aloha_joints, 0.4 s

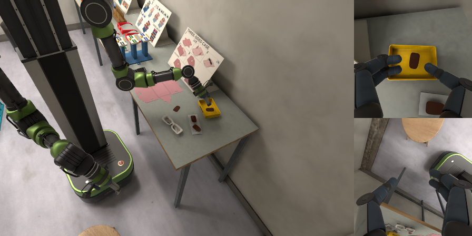R joints -15 10 102 16 -70 162, 574 -47 98, 6 9 -99, -82 -56 -10, 67, tips 0 -43 145, 12 42 146, -12 41 146. L joints 61 5 98 41 -67 77, 406 680 78, 26 57 -78, 91 -40 2, 42, tips 0 30 129, 12 -29 131, -12 -29 130. Torso joints 639. Base. Camera 961 -68 949, -48 44 -76, 59 80 8
[1.062, 0.087, 1.715, 0.717, -1.171, 1.350, 0.33, 0.000, 0.030, 0.129, 0.012, -0.029, 0.131, -0.012, -0.029, 0.130, -0.264, 0.182, 1.779, 0.285, -1.214, 2.823, 0.53, 0.000, -0.043, 0.145, 0.012, 0.042, 0.146, -0.012, 0.041, 0.146, 0.639, 0.000, 0.000, 0.000]

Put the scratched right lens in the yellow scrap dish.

[1.036, 0.001, 1.869, 0.587, -1.199, 1.760, 0.33, 0.000, 0.030, 0.129, 0.012, -0.029, 0.131, -0.012, -0.029, 0.130, -0.264, 0.182, 1.779, 0.285, -1.214, 2.823, 0.54, 0.000, -0.044, 0.145, 0.012, 0.042, 0.146, -0.012, 0.042, 0.146, 0.639, 0.000, 0.000, 0.000]
